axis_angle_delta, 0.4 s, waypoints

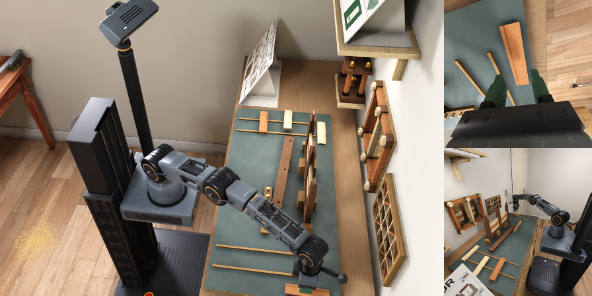R 608 -330 85, 2 0 -100, -4 -100 0, 46. Base. Camera 477 -956 1322, -13 68 -72, 99 16 -3

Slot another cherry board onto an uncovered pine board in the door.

position: 0.0 -0.2 -5.5; rotation: 0.34 0.51 0.79 1.3
base: 0.0 0.0 0.0
